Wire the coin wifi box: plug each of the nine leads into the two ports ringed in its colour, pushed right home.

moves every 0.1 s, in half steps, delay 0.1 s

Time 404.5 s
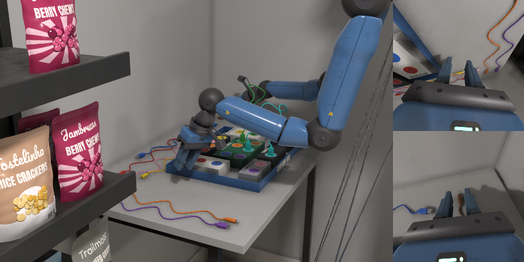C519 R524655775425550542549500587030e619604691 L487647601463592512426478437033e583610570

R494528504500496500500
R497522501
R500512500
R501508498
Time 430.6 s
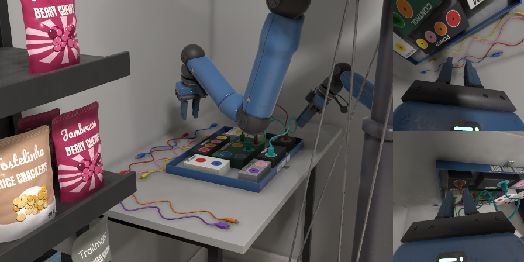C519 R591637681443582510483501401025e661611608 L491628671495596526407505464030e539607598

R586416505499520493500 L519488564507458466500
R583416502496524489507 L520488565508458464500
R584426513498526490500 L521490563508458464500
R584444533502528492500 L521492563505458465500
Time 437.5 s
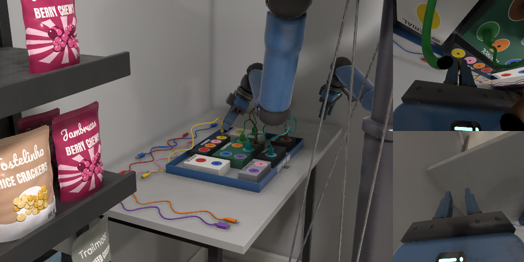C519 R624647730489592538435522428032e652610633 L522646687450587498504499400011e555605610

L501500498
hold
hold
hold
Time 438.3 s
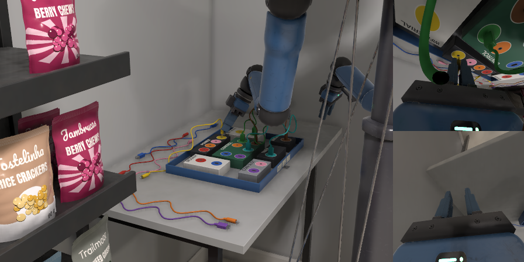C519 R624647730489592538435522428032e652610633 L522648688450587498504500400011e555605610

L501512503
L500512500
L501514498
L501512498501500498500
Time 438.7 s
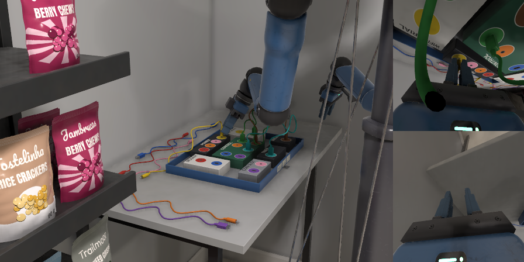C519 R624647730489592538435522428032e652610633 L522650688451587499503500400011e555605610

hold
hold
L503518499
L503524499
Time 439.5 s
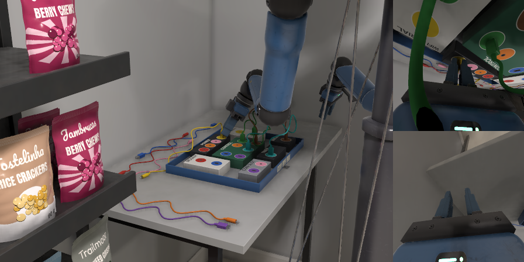C519 R624647730489592538435522428032e652610633 L522651688450587499504501400011e555605610

L501512498
L501504498
L501500498499500497500
L501496498
hold
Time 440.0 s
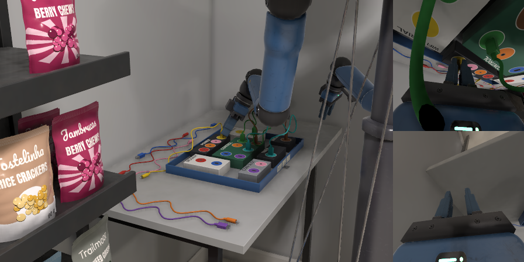C519 R624647730489592538435522428032e652610633 L522651688451587498503500400011e555605610

hold
hold
L502498501
L502500501500500500514
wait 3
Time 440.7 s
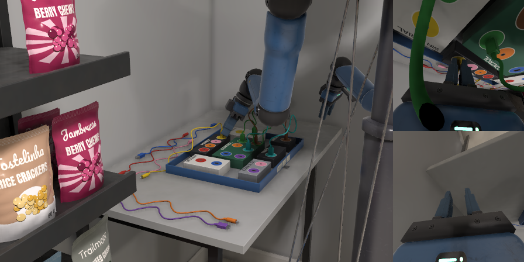C519 R624647730489592538435522428032e652610633 L522651688451587499503500400010e555605610

hold
L500500500
L500498500
L507482499501500494500
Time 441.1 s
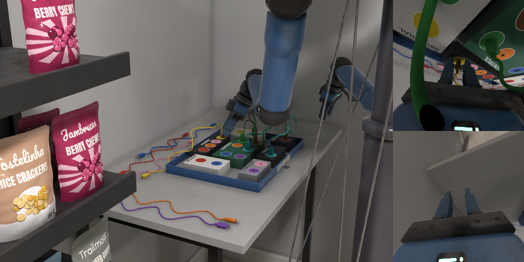C519 R624647730489592538435522428032e652610633 L522651688452587499503500400025e555605610

L516464499500502487500
L525444494501504478500
L531426486506510472500
L531420472513528477500
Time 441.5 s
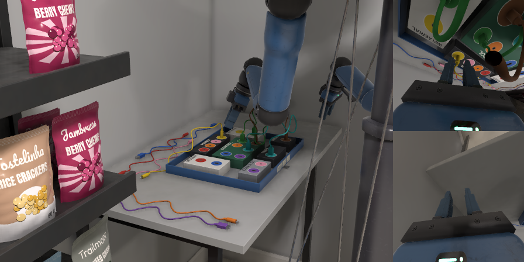C519 R624647730489592538435522428032e652610633 L526641688463593501501502400025e554605610

L529420461519542487500
L524424463522548491500
L515424472522548495505
L487414485520542509500
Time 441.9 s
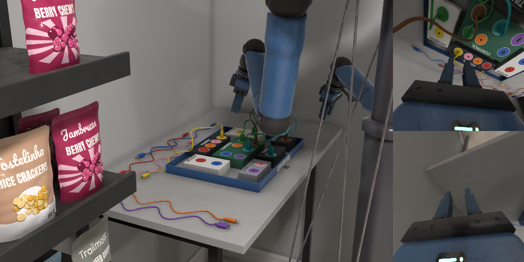C519 R624647730489592538435522428032e652610633 L532623680477594525470518406025e554609599

L455408492515536525500
L427438486499536530500
L409482473483538532500
L407518463469538528500
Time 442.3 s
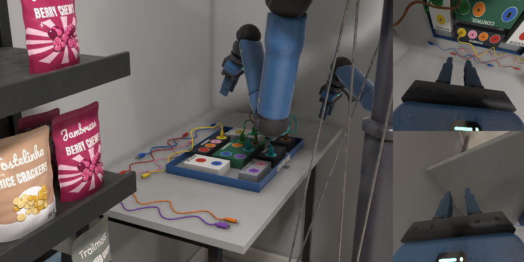C519 R624647730489592538435522428032e652610633 L521608677471588537441514420030e552609597

L411542458461536522500
L417554455457534517500
L423558453454532514500
L427556453453532511500
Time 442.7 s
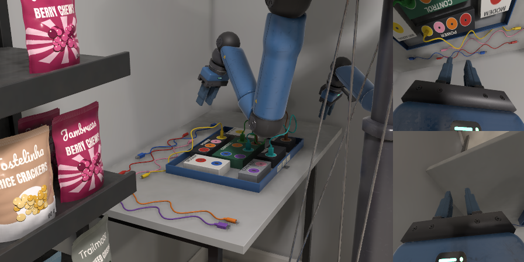C519 R624647730489592538435522428032e652610633 L503616669466591522423486438030e548609596

L430552452452532508500
L433548451451532506500
L435544450450530503500
L440538450449528500500
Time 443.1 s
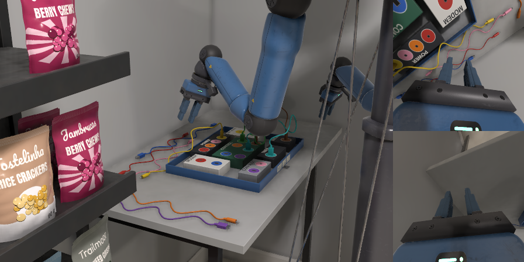C519 R624647730489592538435522428032e652610633 L486629656462592493412462473030e545608597

L442532450448528498500
L446530450447526495500
L448528451448524493500
L449526449449524491500
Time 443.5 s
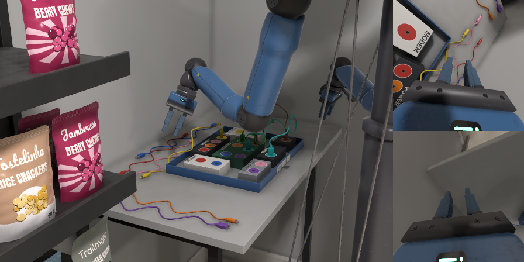C519 R624647730489592538435522428032e652610633 L473637645461585465408461507030e540606601

L451524448449526491500
L454526447449526491500
L458528449449524491500
L468532452451524490500
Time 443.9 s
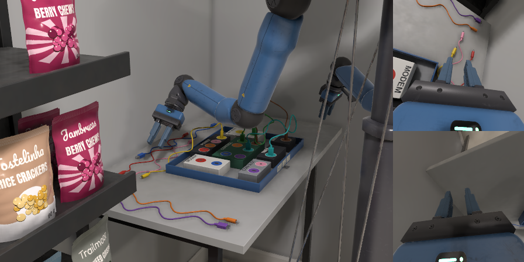C519 R624647730489592538435522428032e652610633 L462643633457569442410477538030e536605604

L476536453456524490500
L487536463466520493500
L495530473476514495500
L500516487486508498500
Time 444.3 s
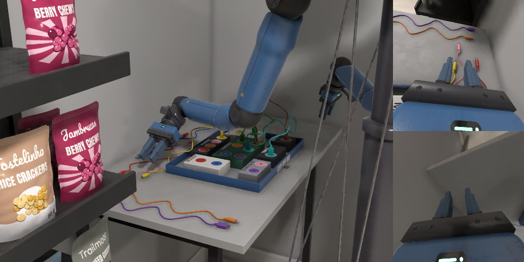C519 R624647730489592538435522428032e652610633 L457651624451552430417497556030e534604604

hold
hold
hold
L498502499
L498502499502504501500
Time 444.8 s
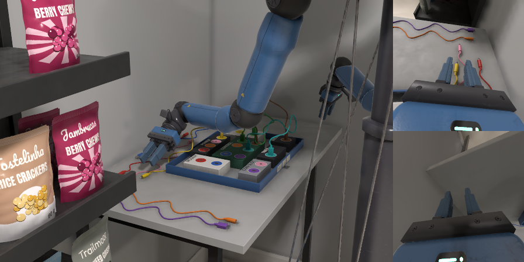C519 R624647730489592538435522428032e652610633 L457652623450550429419500558030e535604604

hold
L501500498
hold
hold
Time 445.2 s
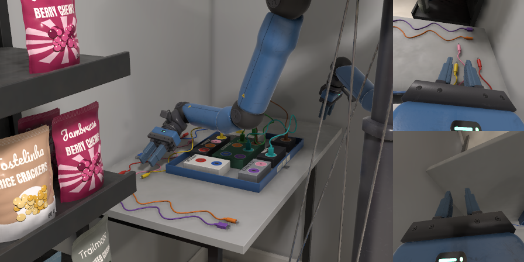C519 R624647730489592538435522428032e652610633 L457652623448550431420499559030e535605603

L498510499
L495520496
L492526494
L492530494
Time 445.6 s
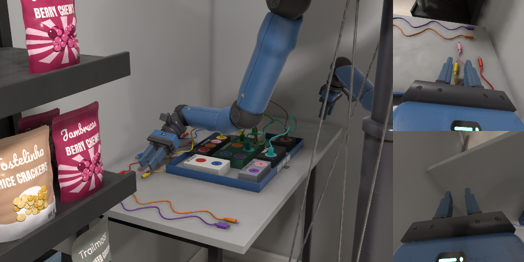C519 R624647730489592538435522428032e652610633 L456655623448550430420499559030e535605603

L495526496501500498500
L499520497
L500514500
L500508500
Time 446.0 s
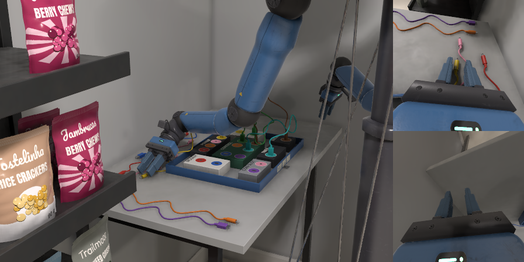C519 R624647730489592538435522428032e652610633 L455661622449550430420500559030e533604605

hold
hold
L500502500500498500500
L503504499500496500470
L503506499500498500500
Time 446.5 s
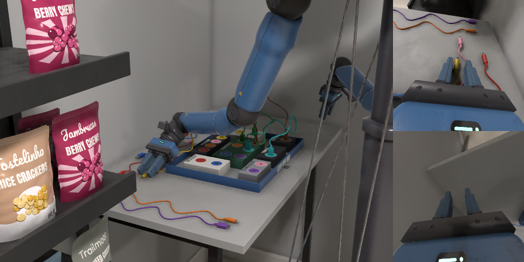C519 R624647730489592538435522428032e652610633 L455661622449550430419500559030e532603605

hold
hold
hold
hold
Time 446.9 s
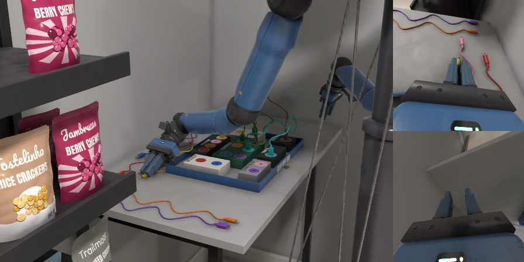C519 R624647730489592538435522428032e652610633 L456661621450550429419500558011e532603606

hold
hold
L495484506504498502500
L492462516509494504500
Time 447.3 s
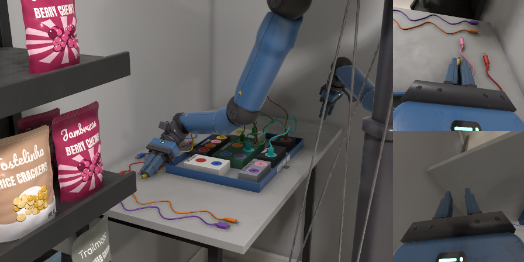C519 R624647730489592538435522428032e652610633 L456661622450550429418500558011e532603606

L491446538519484511500
L493438561529478518500
L508438577536474521500
L526442585543472522500
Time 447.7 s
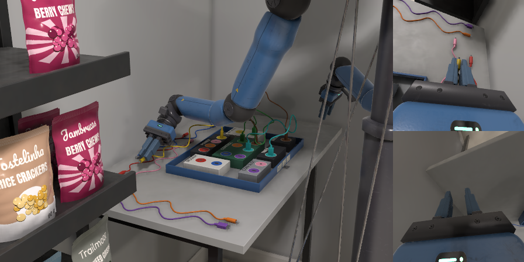C519 R624647730489592538435522428032e652610633 L454649632453557433413482545011e530601609

L538450589544474523500
L545458587544474525500
L550462586544472523500
L555464585544472523500
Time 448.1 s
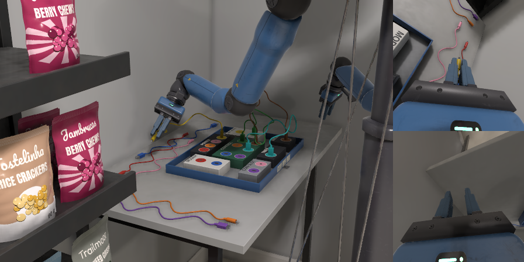C519 R624647730489592538435522428032e652610633 L463638652454570445412455515011e531599615

L558468583544472523500
L560468584546474524500
L563466583547474522500
L565466579546472519500
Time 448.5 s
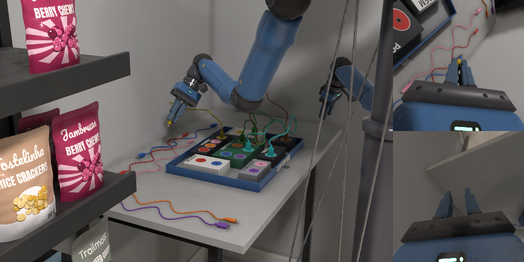C519 R624647730489592538435522428032e652610633 L477631671451578462422441479011e536597620

L566466575546470519500
L570462577546470519500
L573460574545470517500
L575460571546468515500
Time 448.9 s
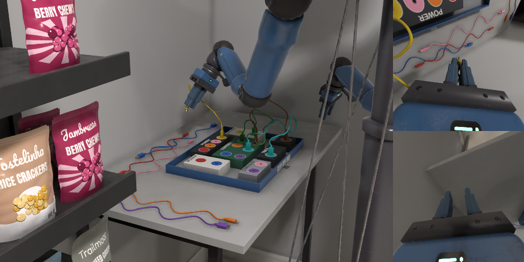C519 R624647730489592538435522428032e652610633 L492623688446581478440444442011e543596625

L579462566546466515500
L584462562545466512500
L588472552544466510500
L591484545544464510500
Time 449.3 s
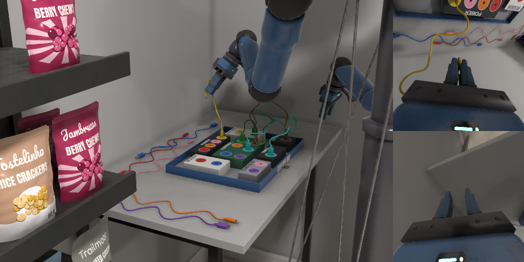C519 R624647730489592538435522428032e652610633 L510614703441580492464465413011e551593631

L599510529539462505500
L599540511531462499500
L580574498523460493500
L557598491519460487500
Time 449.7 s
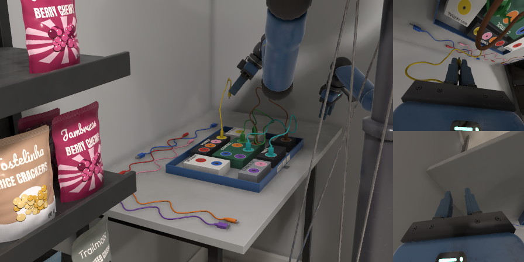C519 R624647730489592538435522428032e652610633 L532620708440580496493490401011e560591633

L537604487517462483500
L522596486512466484500
L511574492507478490500
L504548495
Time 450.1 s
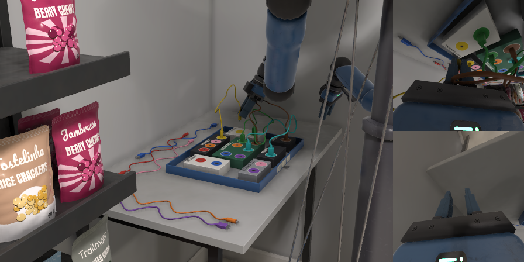C519 R624647730489592538435522428032e652610633 L539641705451586490520499402011e562592632

L501524498
hold
hold
hold
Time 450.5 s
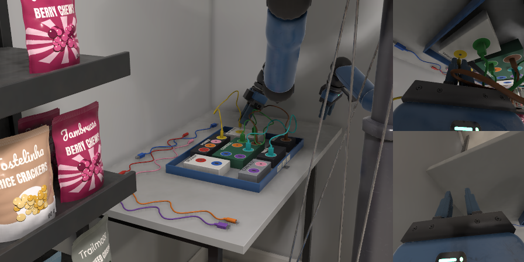C519 R624647730489592538435522428032e652610633 L540646705452587490521500402011e561592632

hold
hold
hold
L502506496
L504514495503500499500
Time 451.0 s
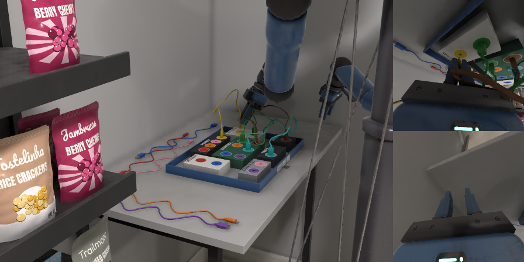C519 R624647730489592538435522428032e652610633 L540646705452587490521500402011e561592631

L504514495
L501512498
L500512500
L500512500
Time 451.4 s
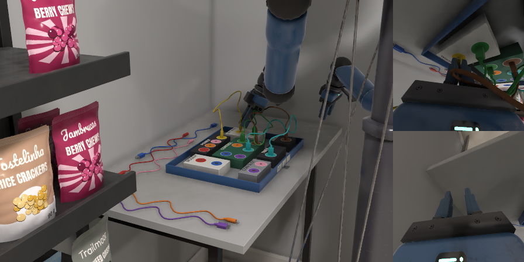C519 R624647730489592538435522428032e652610633 L540649704452587490521501402011e561593630

L500510500499500497500
L500508500
hold
L500508500501500498500
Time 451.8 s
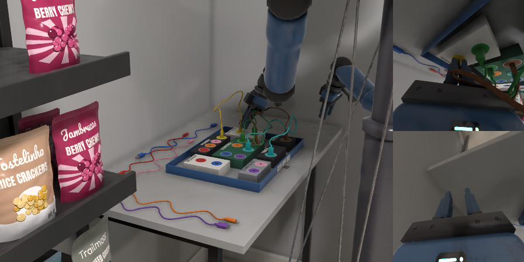C519 R624647730489592538435522428032e652610633 L540650704452587490521500402010e561593631

hold
hold
L500516500
L500522500
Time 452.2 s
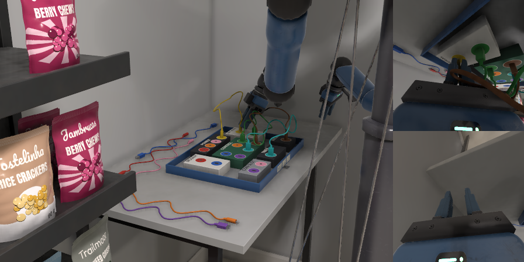C519 R624647730489592538435522428032e652610633 L540650704452587490521501402010e562593631

L500524500500500496500
L500526500
hold
L500518500
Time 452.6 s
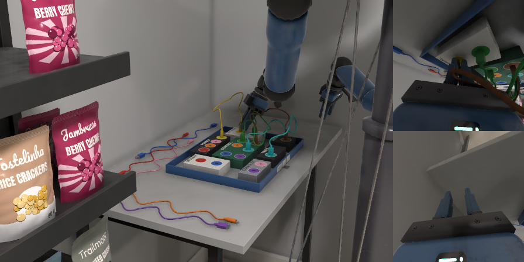C519 R624647730489592538435522428032e652610633 L540651704452587490522501402010e562592631

L500510500
L498502499
L498498499
L500496500500500500500
L500494500
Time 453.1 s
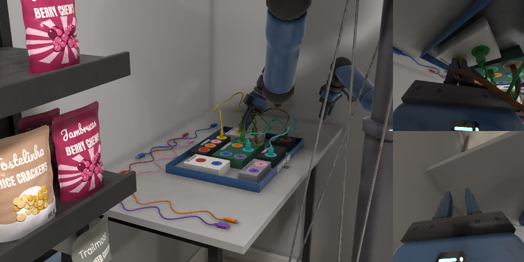C519 R624647730489592538435522428032e652610633 L540651704453588490521500402010e561593631

hold
hold
L499498502
L501500503500500500514
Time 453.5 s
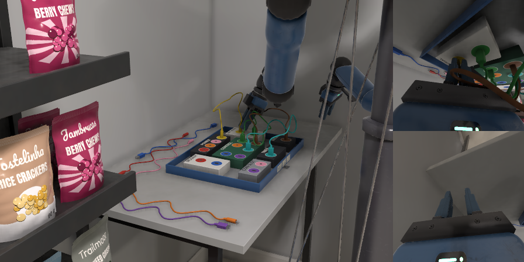C519 R624647730489592538435522428032e652610633 L540651704453588490521500402010e561593631

hold
hold
hold
L499500502
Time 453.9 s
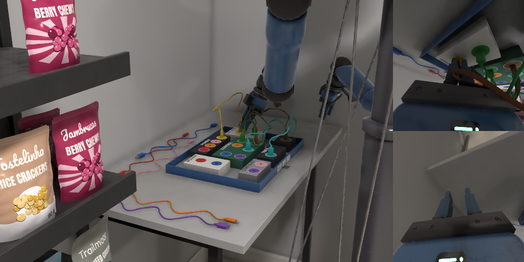C519 R624647730489592538435522428032e652610633 L540651704453588490521500402014e561593631

hold
L500498500
L511482501
L520462505
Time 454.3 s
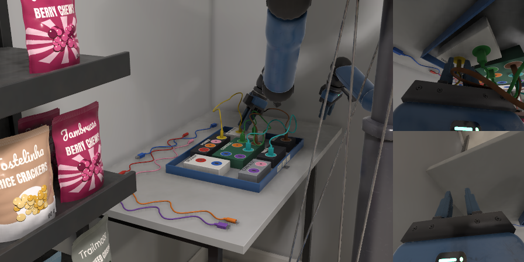C519 R624647730489592538435522428032e652610633 L540651705453588490521500402024e561593631

L531440514
L541420526
L540410546
L537406562
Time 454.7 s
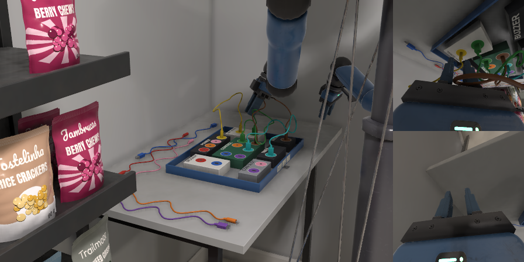C519 R624647730489592538435522428032e652610633 L548636709453588490521500402025e564590635

L539402567
L542402566500500500505
L539402563
L530404558505498498500
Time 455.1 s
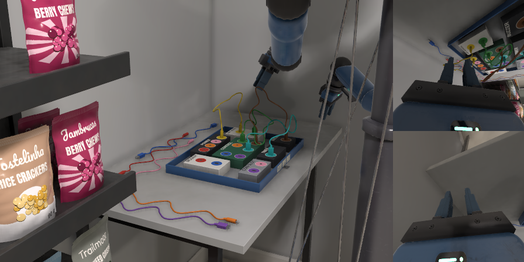C519 R624647730489592538435522428032e652610633 L557614724453588490521500402024e570572650

L502424543518498491500
L471446524529496485500
L454456509537496482500
L446452501541498479500
